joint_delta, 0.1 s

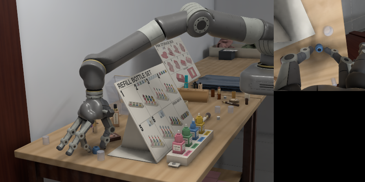R joints -54 69 -20 51 3 71 -50, 580 538 30, 1 4 -100, 41 91 4, 34, tips 0 -31 175, 30 123 158, 0 27 177, -30 125 156. Torso joints 749. Base. Camera -167 1629 543, 45 -86 -24, -89 -46 -3

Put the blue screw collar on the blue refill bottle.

R501504501499502495501493t500504501i500502499m500496500r500500500 B500500500
